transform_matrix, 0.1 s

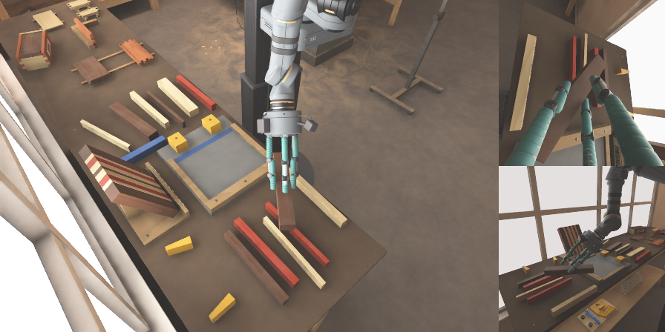R 513 -365 128, 62 -32 -72, 62 -36 70, 48. Base. Camera 916 -710 863, -54 32 -78, 51 86 0
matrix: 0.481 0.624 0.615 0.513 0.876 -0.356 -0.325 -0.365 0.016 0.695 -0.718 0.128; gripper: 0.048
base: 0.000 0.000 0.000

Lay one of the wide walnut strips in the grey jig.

matrix: 0.653 0.550 0.520 0.473 0.757 -0.480 -0.443 -0.381 0.006 0.683 -0.730 0.127; gripper: 0.044
